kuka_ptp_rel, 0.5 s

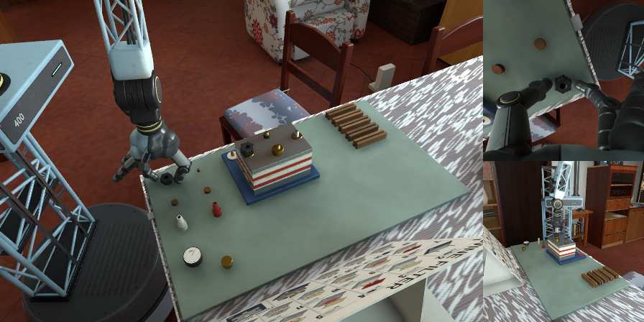R joints -16 43 -21 141 84 14 102, 434 -24 40, -6 0 -100, -99 11 6, 42, tips 0 -34 176, 30 124 157, 0 32 178, -30 125 157. Torso joints 547. Base. Camera 719 -607 709, -9 68 -73, 100 3 -9

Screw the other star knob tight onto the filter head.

PTP_REL {A1 -0.10, A2 -0.08, A3 -0.06, A4 -0.01, A5 -0.42, A6 -0.03, A7 -0.27}
GRIP(13.5)
SET_thumb({thumb_x 0.0, thumb_y 8.0, thumb_z 0.0})
SET_middle({middle_x 0.0, middle_y -9.3, middle_z -0.5})
